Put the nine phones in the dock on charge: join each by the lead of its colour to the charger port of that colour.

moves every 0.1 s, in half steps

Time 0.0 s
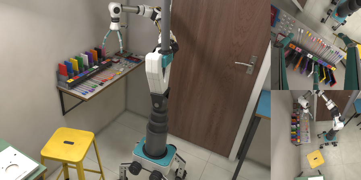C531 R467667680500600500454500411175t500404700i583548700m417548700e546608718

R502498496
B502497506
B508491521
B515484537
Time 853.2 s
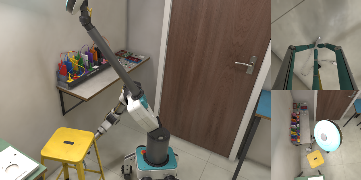C531 R397924599500600500502500400012t500488699i511506699m489506699e467799629

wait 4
R500498500
R500498502
hold
hold
R496516500
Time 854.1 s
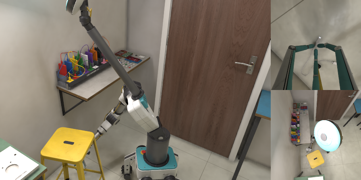C531 R397924599500600500502500400012t500488699i511506699m489506699e467799629

R494534500
R492544498
R496540498
R496532500
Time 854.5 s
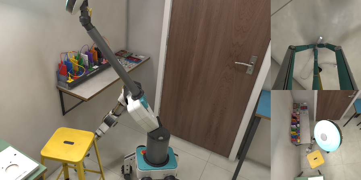C531 R396930599500600500502500400012t500488699i511506699m489506699e463799621

R500526500
R502516500
hold
Rt500504501i497499501m503498501
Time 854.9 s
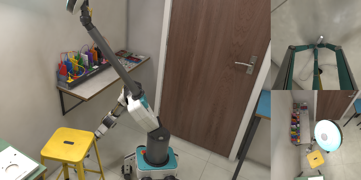C531 R395933599500600501502501400011t500488699i511506699m490506699e460798617

hold
Rt500504500
R504508500t500506500i495497500m505496500
Rt500507499
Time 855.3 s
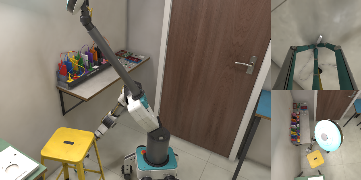C531 R395933599500600500502500400009t500491700i512505700m492505700e460798617

Ri494498500m505497500
Rt500507499i493498499m506496499
Rt500507499i497500499
Rt500503499
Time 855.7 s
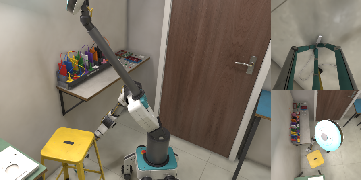C531 R395933599500600500502500400007t500493701i511506700m493506700e460798617

Rt500505498i495498498m505496498
Rt500509497i490494497m510493496
Rt500510497i489494496m511492496
R508502500
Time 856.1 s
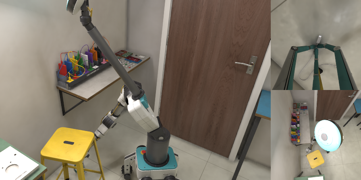C531 R394933599499600500502500400004t500494700i508505699m493506700e460798617

R508492500
R508482500
R506472500
R500468500t500507497i493495497m509493496
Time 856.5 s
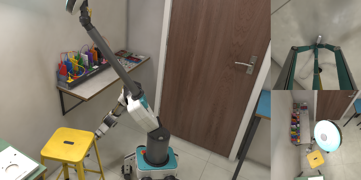C531 R395931599500600500502500400004t500494700i508506699m493505700e462799620

Rt500506498i495496498m507495497
R504488500
hold
hold
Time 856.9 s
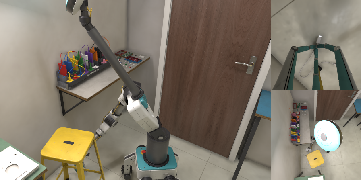C531 R395929599500600500502500400004t500494700i508506699m493505700e463799623

hold
R518488506
R534480513
R552468521
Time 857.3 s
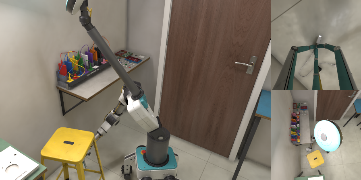C531 R398927600500600501502501400004t500494700i508506699m493506700e466799626

R559462523
R565460528500502500500
R569460528
R573460532
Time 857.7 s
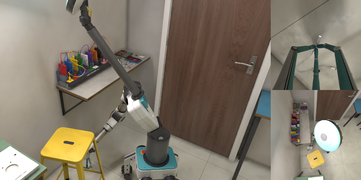C531 R409921604500600501502501400004t500494700i508506699m493506700e477799639

R575460536500502500500
R579460540
R581460540500504498500
R583458538500504498500
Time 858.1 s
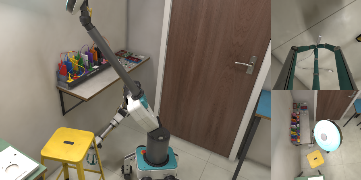C531 R423914611500600501500501400004t500494700i508506699m493506700e489797652

R583458536500506498500
R583456530500508500500
R583454524500510500500
R586452514500514500500
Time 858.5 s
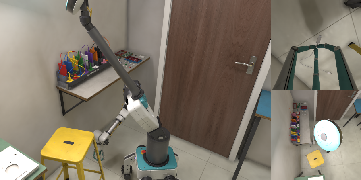C531 R437907616500600500495500400004t500494700i508506699m493506700e500791663

R586450506500516500500
R584448496500520500500
R582446490500522500500
R580444484500524500500
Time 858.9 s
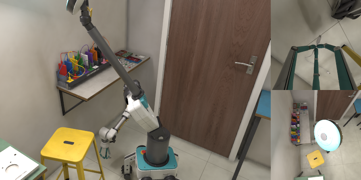C531 R451898615500600500484500401004t500494700i508506699m493506700e511787669

R580444482500524500500
R580444480500526500500
R576448480500524500500
R564454482500522500500
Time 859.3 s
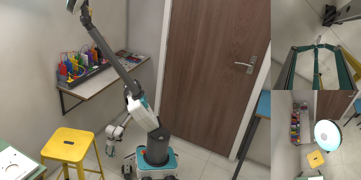C531 R464890612500600500470500405004t500494700i508506699m493506700e522782671

R552464485500516498500
R532476491
hold
R504494498502502500500
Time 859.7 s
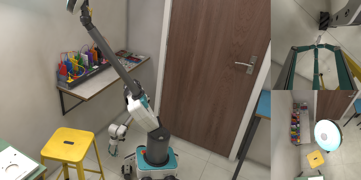C531 R469886610500600500465500406004t500494700i508506699m493506700e527781672

hold
hold
hold
hold
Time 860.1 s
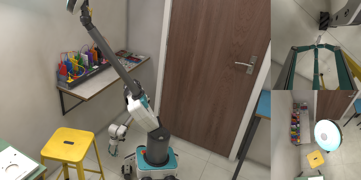C531 R469886610500600501464501407004t500494700i508506699m493506700e527781671

hold
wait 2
R500494498
R496484498500500502500e494486504
R494472498e496476504
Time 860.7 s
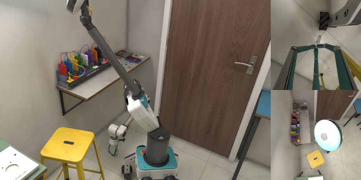C531 R469885610500600501464501407004t500494700i508506699m493506700e527781671

R494458500e498464504
R498448500500500502500e502458502
R498438500e504452504
R500430498e504448506
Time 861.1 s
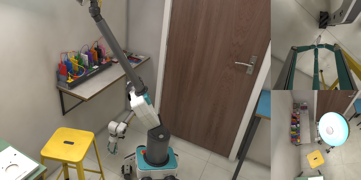C531 R468877610498600501464500407004t500494700i508506699m493506700e527774672

R500430498e502448504
R500432498e502448502
R500438498e504448500
R500440500500500500500e504448500
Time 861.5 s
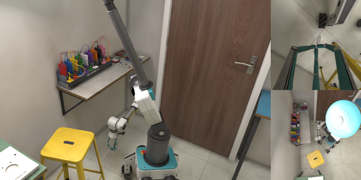C531 R467866610498600501464500407004t500494700i508506699m493506700e528765672

R500442500e504448500
R502442500m507494497e504448500
R502440500e504448500
R504440498e504448500
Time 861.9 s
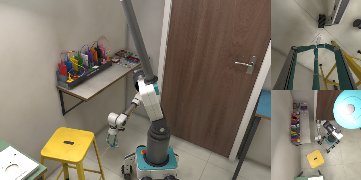C531 R467856610498600500464500407004t500494700i508506699m493506700e529756672

R502444498e504448500
R502444498e502448500
R502444500e502448500
R502442500e504448500
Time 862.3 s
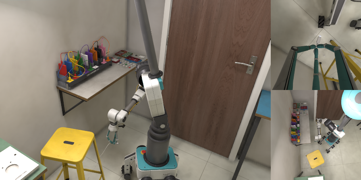C531 R468847610498600500464500407004t500494700i508506699m493506700e530748672

R502444500e504448500
R502446500e502448498
R504446500500500498500e502448500
R504446498e502448500
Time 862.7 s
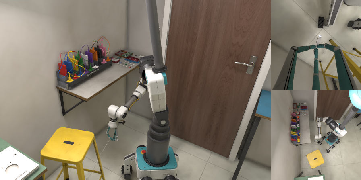C531 R468838610499600500464500407004t500494700i508506699m493506700e530739672

R504446498e502448500
R504446500e502448500
R504450500e502448500
R504452500e502450498
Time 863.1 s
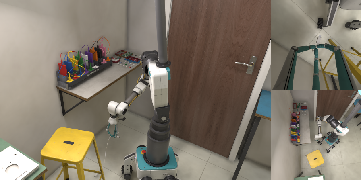C531 R468830610499600500464500407004t500494700i508506699m493506700e531731671

R504460500e502452496
R506470500500500498500e502460496
R506482500e500474498
hold
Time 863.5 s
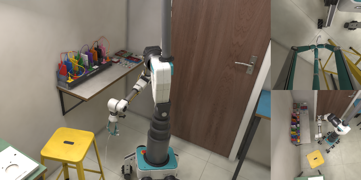C531 R469824610500600500464500407004t500494700i508506699m493506700e531724670

hold
R500496498
hold
hold
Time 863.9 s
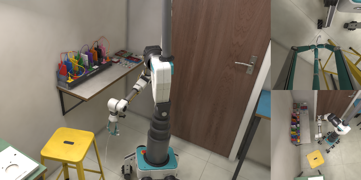C531 R469824610500600500464500407004t500494700i508506699m493506700e531724670

hold
hold
R500490500
R498480500e498482502
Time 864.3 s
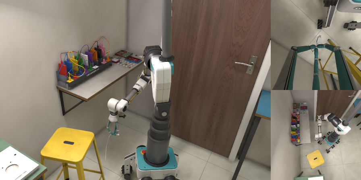C531 R469823610500600500464500407004t500494700i508506699m493506700e531724670

R498468500e500470502
R498456498e500458500
R500448498e500450502
R500438498e500444504
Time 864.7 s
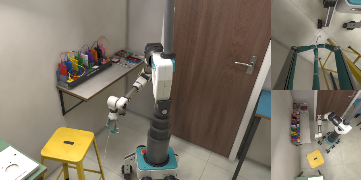C531 R469817610500600500464500407004t500494700i508506699m493506700e531718670

R500432500500500502500e500440506
R502436498e502442504
R502442500e502444502
R502446500e502446500
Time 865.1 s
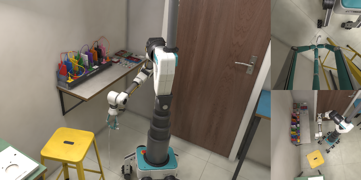C531 R468808610499600500464500407004t500494700i508506699m493506700e531708671

R502444500e500446500
R504444498e500446502
R502446498e500446502
R502448498e500446500
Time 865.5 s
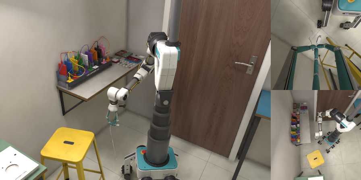C531 R469798610499600500464500407004t500493700i508506699m493506700e532699671

R502446500e500446500
R502446498e500446500
R502448498e500446500
R502446498500500498500e500446500
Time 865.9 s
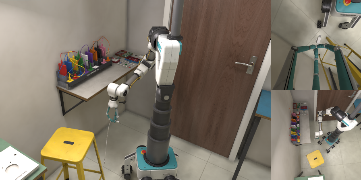C531 R469789610499600500464500407004t500494700i508506699m493506700e532690671

R502444500e500444502
R502444500e500444502
R502444500e500444502
R502446498e500444502
